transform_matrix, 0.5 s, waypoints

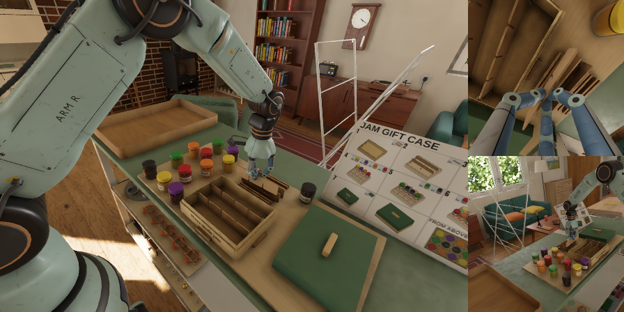R 522 -65 100, 0 0 -100, 100 5 0, 0, tips 0 -8 146, 5 4 146, -6 5 145. Base. Camera 60 -373 533, 62 56 -55, 68 -73 4
matrix: -0.052 0.999 -0.001 0.522 0.999 0.052 0.000 -0.065 0.000 -0.001 -1.000 0.100; gripper: 0.000; thumb: 0.000 -0.008 0.146; index: 0.005 0.004 0.146; middle: -0.006 0.005 0.145
base: 0.000 0.000 0.000

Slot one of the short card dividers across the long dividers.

matrix: -0.386 0.923 0.002 0.502 0.923 0.386 0.000 -0.056 0.000 0.002 -1.000 0.129; gripper: 0.025; thumb: 0.000 0.014 0.130; index: -0.021 -0.013 0.122; middle: 0.020 -0.011 0.123
